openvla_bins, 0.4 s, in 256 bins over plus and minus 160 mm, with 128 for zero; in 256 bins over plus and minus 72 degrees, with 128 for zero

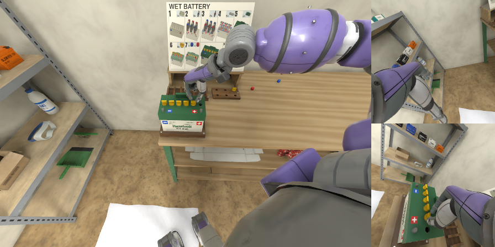R 32 -97 485, 1 60 80, -86 -40 31, 4, tips 16 33 124, 16 60 126, 6 45 67, -10 41 60. L -479 174 209, 0 59 80, 46 71 -53, 96, tips 15 12 123, 21 -106 124, 4 -106 125, -13 -107 122. Base. Head -27 53. Camera 1367, 0 -60 -80

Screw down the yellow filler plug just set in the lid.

128 127 128 128 91 78 12 127 127 128 128 129 128 128 127 131 128 128 131 128 128 128 128 128 128 255 128 128 128 128 128 128 128 128 128 128 128 128 128 128 128 128 128
